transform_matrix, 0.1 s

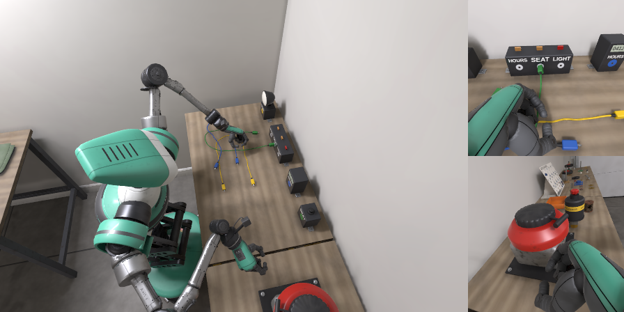R 570 -200 173, 69 19 -70, 26 -97 0, 7, tips 18 31 106, 18 63 108, 6 44 74, -10 40 66, -22 39 60. L 433 387 64, 24 -53 -81, -88 -48 6, 2, tips 18 -34 105, 19 -59 106, 6 -43 73, -10 -41 65, -21 -39 59. Base. Camera 486 -468 1185, -6 58 -81, 100 9 0
right matrix: 0.680 0.258 0.687 0.570 0.178 -0.966 0.186 -0.200 0.711 -0.004 -0.703 0.173; gripper: 0.007; thumb: 0.018 0.031 0.106; index: 0.018 0.063 0.108; middle: 0.006 0.044 0.074; ring: -0.010 0.040 0.066; little: -0.022 0.039 0.060
left matrix: 0.419 -0.876 0.239 0.433 -0.698 -0.480 -0.532 0.387 0.581 0.056 -0.812 0.064; gripper: 0.002; thumb: 0.018 -0.034 0.105; index: 0.019 -0.059 0.106; middle: 0.006 -0.043 0.073; ring: -0.010 -0.041 0.065; little: -0.021 -0.039 0.059
base: 0.000 0.000 0.000

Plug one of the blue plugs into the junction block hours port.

right matrix: 0.680 0.258 0.686 0.570 0.178 -0.966 0.187 -0.200 0.711 -0.005 -0.703 0.172; thumb: 0.018 0.031 0.107; little: -0.021 0.038 0.059
left matrix: 0.251 -0.959 0.132 0.419 -0.828 -0.283 -0.484 0.379 0.501 0.012 -0.865 0.054; gripper: 0.007; thumb: 0.018 -0.031 0.107; index: 0.018 -0.063 0.108; middle: 0.006 -0.044 0.073; ring: -0.010 -0.041 0.066; little: -0.021 -0.040 0.059
